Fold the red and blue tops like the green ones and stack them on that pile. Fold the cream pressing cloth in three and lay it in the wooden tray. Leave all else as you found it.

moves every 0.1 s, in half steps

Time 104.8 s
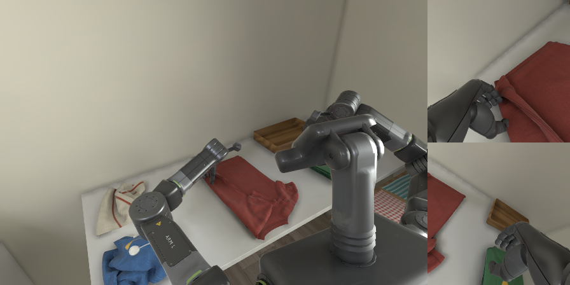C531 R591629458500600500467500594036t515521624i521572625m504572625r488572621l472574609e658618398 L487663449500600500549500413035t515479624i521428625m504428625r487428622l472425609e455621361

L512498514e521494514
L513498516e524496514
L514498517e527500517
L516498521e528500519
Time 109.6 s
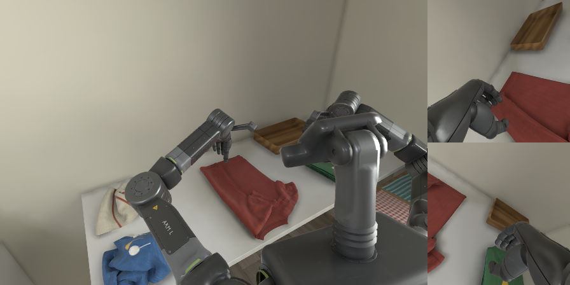C531 R591630458500600500467500595036t515521624i521572625m504572625r488572621l472574609e658618398 L505634447500600501499501400035t515479624i521429625m504428625r487428622l472425609e453608365

R445496500500490500500 L451498472500490500500 B503499478
R445498500500490500500 L448498471500490500500 B503499477
R443498499501490502500 L447498470500490500500 B503500477
R441498500501490502500 L445498471499490498500e461500466 B503500476
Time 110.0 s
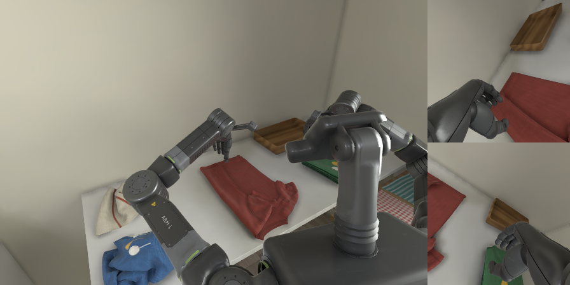C531 R591630458500600500467500595036t515521624i521572625m504572625r488572621l472574609e658618397 L506634448500600501498501400035t515479624i521429625m504428625r487428622l472425609e451609369

R438496499500490500500 L444498469500490500500 B503500476
R441496500500490500500 L446496468500490500500 B503500476
R444498501500490500500 L447498470498490501500 B503500477
R445498500502490499500 L448498471498490501500 B503500478
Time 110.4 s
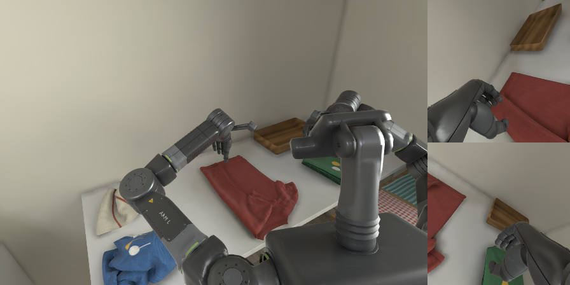C531 R591629458500600500468500595036t515521624i521572625m504572625r488572621l472574609e658618397 L505634447500600501498501400035t515479624i521429625m504428625r487428622l472425609e448609371

R445498500502490499500 L451498472500490500500 B503500478
R448498501500490500500 L453498473500490500500 B503499478
R453496501500492500500 L454498475500490500500 B502499480
R457498501500492500500 L460498476500492500500 B502500482
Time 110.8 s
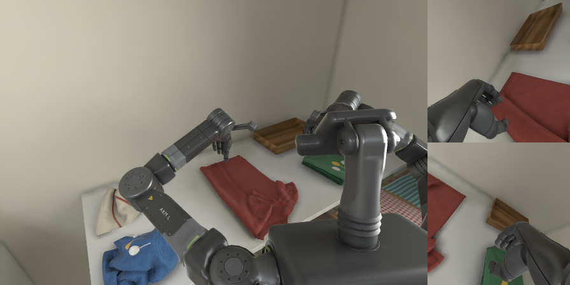C531 R591629458500600500468500595036t515521624i521572625m504572625r488572621l472574609e657617396 L505635448500600500499501400035t515479624i521429625m504428625r487428622l472425609e447610374

R461498499501492502500 L463496479500494500500 B502500484
R463498499501494502500 L466496480500494500500 B502500485
R470498500500494500500 L473498483500494500500e482496480 B502500487
R475498500 L479498486 B501500490
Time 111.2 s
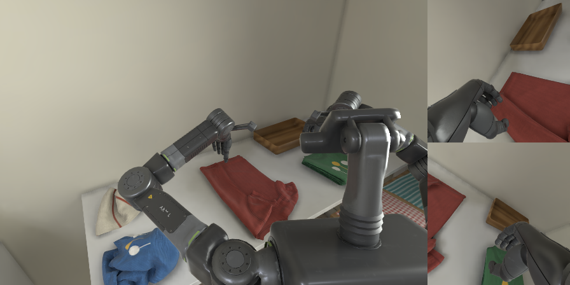C531 R591630458500600500468500595036t515521624i521572625m504572625r488572621l472574609e657617395 L505634447500600501498501400035t515479624i521429625m504428625r487428622l472425609e445610375

R481496499500496500500 L481498490500496500500 B501500493
R487498498 L488498491 B501500495
R493498499 L493496495 B501500497
R497498499
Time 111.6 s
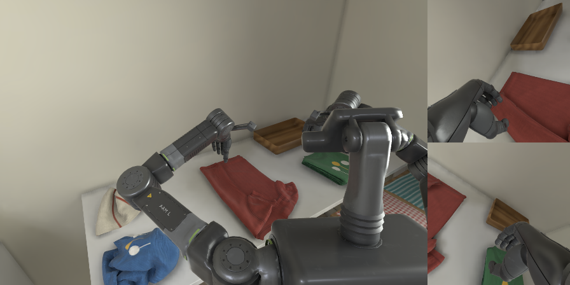C531 R591629458500600500467500595036t515521624i521572625m504572625r488572621l472574609e657616395 L505634447501600501499501400035t515479624i521429625m504428625r487428622l472425609e445610375

hold
hold
R492498489500506500500t500503500i500497500m500497500r500498500l500498500 L508498511500506500500t500496500i500504500m500504500r500505500l500505500
R481500478500514500500t500508499i500496499m500498499 L517498527500512500500
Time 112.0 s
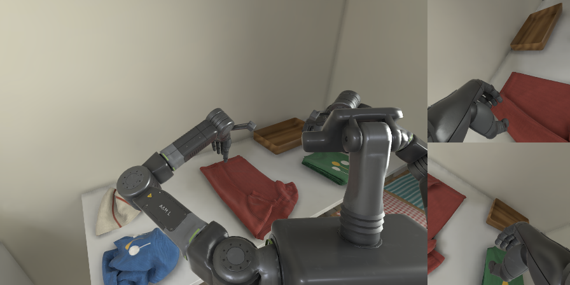C531 R590629458500600500469500595035t515522624i521572625m504572625r488572621l472574609e657616395 L505634448500600501497501400034t515478624i521429625m504428625r487429622l472426609e445610376

R475502470500518500500t500500501i500499500m500498500 L524500537500516500500t500496500i500504500m500504500
R474504469500520500500t500504500i500498500m500499500r500499500l500499500 L525502539500518500500i500501500m501500500
R471506468500524500500t501514496i500492498m500495499 L526502543500520500500t501487497i500506499m500503500
R469508464500526500500t500503500i500499500m500499500 L526504547501524502500t500499500i500501500m500500501
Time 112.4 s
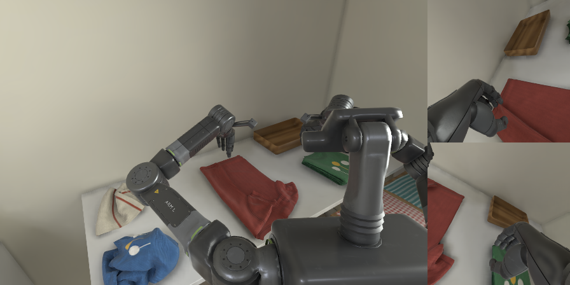C531 R586630453500600500480500598028t515526624i521569625m504569625r488570621l472572609e654615396 L509635455500600500487500401027t515474624i521433625m504432625r487433622l472430609e450611381

R468514463500530500500t499495501i500502501m500501501 L529506553503526501500t501489497i500506498m500504499
R468518463500532500500 L530510554502528499500t500505502i500497501m500500501
R467524464500534500500e466494514 L531514556502528499500m500501500
R468528465500534500500e468484513 L529518557500530500500m500499501
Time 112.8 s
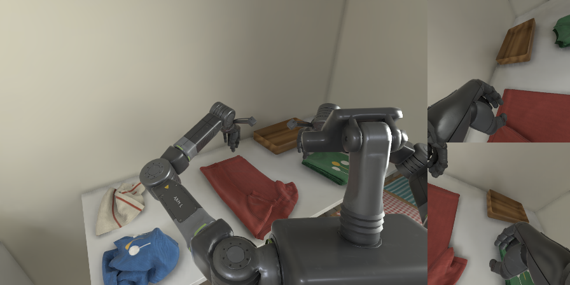C531 R578634445500600500503500600030t515525624i521569626m504569626r488570621l472572609e648615399 L515637467500600500467500405021t515470624i521434625m504434625r487433622l472430609e458612387

R471532468500534500500e467476511 L526520556501530502500i500499500
R475534470500536500500e467478511 L523524556500532500500
R478536476500534500500e466480509 L521524552502530499500
R481536478500532500500e468482508 L519526547502528499500
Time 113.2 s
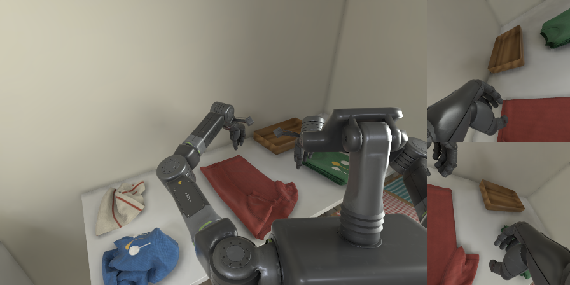C531 R573641440500600500526500596030t514524624i521569626m504569626r488570621l472572609e642611401 L520642478500600499448499414024t515473625i521433625m504433626r487433622l472430609e468614394

R484538484500524500500e476484506 L516530542503522501500
R488542486500518500500e482486505 L513536536503516501500
R491546491500512500500e488488502 L510544531501510502500
R493546492500508500500e489490501 L508544527500508500500
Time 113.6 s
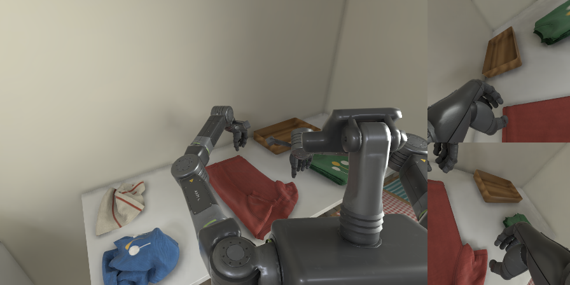C531 R571649438500600500539499592030t514524624i521569626m504569626r488570621l472572609e638607402 L522649485500600500439500421024t515473625i521433625m504433626r487433622l472430609e478617398

R493544492500508500500e489490501 L507546521500508500500
R496542493e489490501 L505544518502508499500
R498526496500504500500e494492501 L503526510503504501500
L501508502
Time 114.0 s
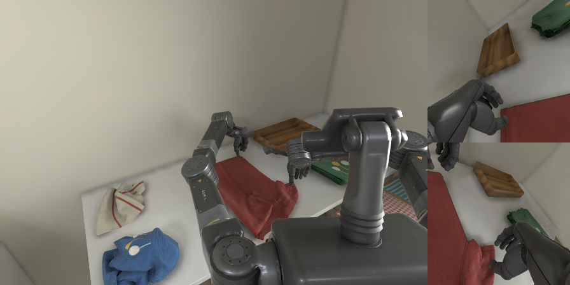C531 R569658437500600500543499590030t514524624i521569626m504569626r488570621l472572609e637605402 L523658490500600500435500424024t515473625i521433625m504433626r487433622l472430609e484620400

hold
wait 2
L501498497
R502498499
R504500500
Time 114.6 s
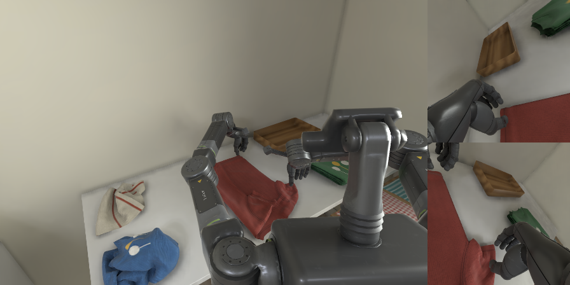C531 R569658437500600500543500590030t514524624i521569626m504569626r488570621l472572609e637605402 L523658491500600500435500424024t515473625i521433625m504433626r487433622l472430609e484620400

hold
hold
hold
R502504499 L501504497
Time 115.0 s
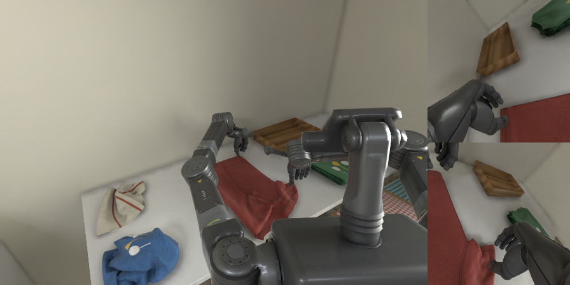C531 R570658437500600500543500590030t514524624i521569626m504569626r488570621l472572609e637605402 L523658490500600500435500424024t515473625i521433625m504433626r487433622l472430609e484620400

R502512499 L501512497
R502522499499502503500 L501522497
R499526498 L500526496
R499524498 L498524496
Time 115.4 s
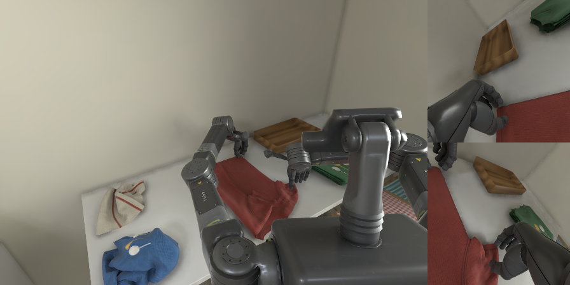C531 R570663437499600500544500590030t514524624i521569626m504569626r488570621l472572609e637608402 L523663490500600500435500424024t515473625i521433625m504433626r487433622l472430609e483622400

R499518498 L498518496
R502510499 L500510496499500498500
hold
hold
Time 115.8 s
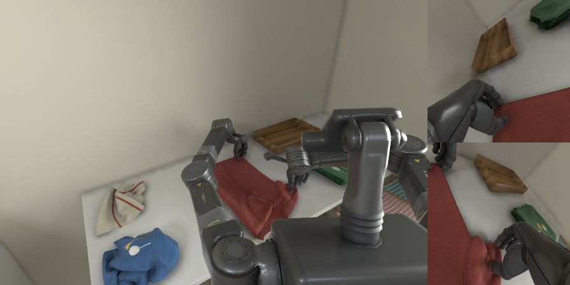C531 R570665437499600500544500590030t514524624i521569626m504569626r488570621l472572609e637609402 L523665490501600500435500424024t515473625i521433625m504433626r487433622l472430609e483624399

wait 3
L503496496
L505496497
hold
R501498497
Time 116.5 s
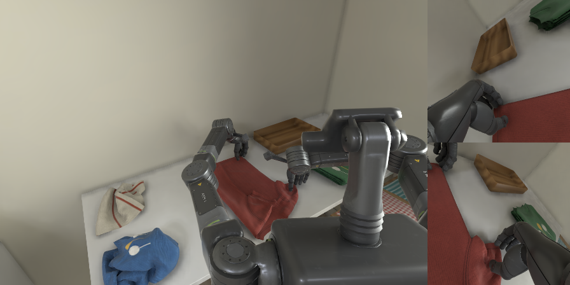C531 R570665437499600500544500590030t514524624i521569626m504569626r488570621l472572609e637609402 L524665490501600500435500424024t515473625i521433625m504433626r487433622l472430609e483624400

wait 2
L500498496
R501502497 L500500496
R501504497 L500502496
R501504497 L501504497
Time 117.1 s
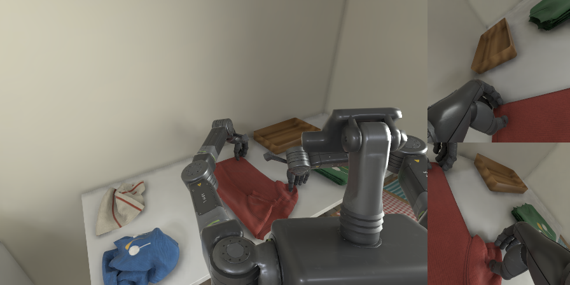C531 R570666437499600500544500590030t514524624i521569626m504569626r488570621l472572609e637609402 L523666490501600500435500424024t515473625i521433625m504433626r487433622l472430609e483624399

R500504500 L501504497
R500506500 L501504497
L501502497
Rt501500500i500501500
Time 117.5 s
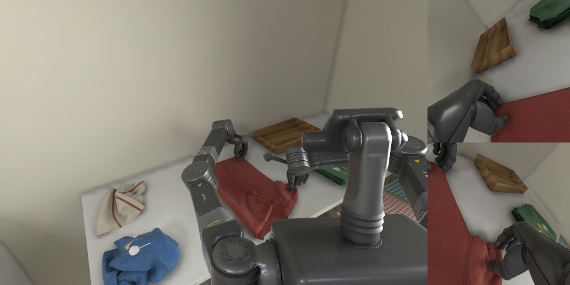C531 R570666437499600500544500590030t514524624i521568625m504569626r488570621l472572609e637610402 L523666490501600500435500424024t515472625i521433625m504433626r487433622l472430609e483625399

Ri500502500
R501504497 Lt500501499
Rt501501500i501502500 Lm500500499
R501504497t501503500i501499500m500496499r500498500l500497500 Lt500497500i500502500m500504499r500504500l500503500
Rt500505500i500497500m500494499r500495500l500495500 Li500504500m500505500r500506500l500505500
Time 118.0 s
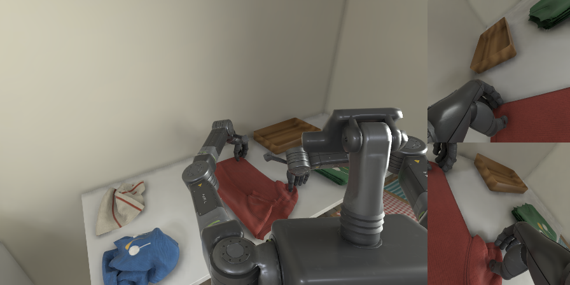C531 R570666437499600500544500590028t515525624i521568625m504568625r488569621l472571609e637610402 L523666490501600500435500424022t515472624i521434625m504435625r487435622l472432609e484625400

Rl500495500 L501502497i500504500r500506500l500505500
Rt500504500i500497500m500496500r500495500l500495500 Lt500496500i500504500m500504500r500506499l501505500
Rt500504500i500497500m500496500r500495500l500495500 Lt500495500i500504500m500505500r500506500l501505500
Rt500504500m500496500l500495500 Li500504500m500505500r500506500l500505500
